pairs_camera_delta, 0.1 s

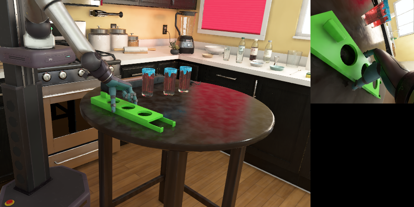R -133 13 1100, 25 97 7, 65 -22 73, 96, tips 15 -12 123, 23 106 124, 6 106 125, -10 40 66, -21 39 60. Base. Camera 1308, 6 -94 -33

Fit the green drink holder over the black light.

position x=+0 y=+1 z=+0 rotation rx=+0.0 ry=+0.1 rz=+0.0 thumb thumb_x=+0 thumb_y=+3 thumb_z=+1 index index_x=+0 index_y=-4 index_z=+0 middle middle_x=+0 middle_y=-2 middle_z=+0 ring ring_x=+0 ring_y=+0 ring_z=+0 little little_x=+0 little_y=+0 little_z=+1 | base forward=+0 left=+0 turn_left=+0.0
